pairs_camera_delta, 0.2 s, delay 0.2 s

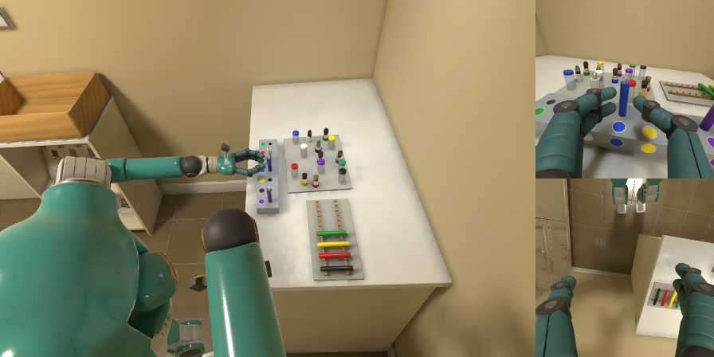R -32 229 591, 7 66 75, -20 -72 66, 126, tips 0 -75 146, 12 74 147, -12 74 147. L -25 -55 1104, 99 -6 12, 13 72 -69, 21, tips 0 20 145, 12 -19 146, -12 -19 146. Base. Camera 1670, -7 -66 -75

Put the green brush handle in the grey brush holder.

R: position x=+0 y=+0 z=+0 | L: position x=+25 y=+3 z=-79 rotation rx=-8.9 ry=-6.4 rz=+8.9 grip=+1 thumb thumb_x=+0 thumb_y=+0 thumb_z=+0 index index_x=+0 index_y=+1 index_z=+0 middle middle_x=+0 middle_y=+0 middle_z=+0 | base forward=+0 left=+0 turn_left=+0.0
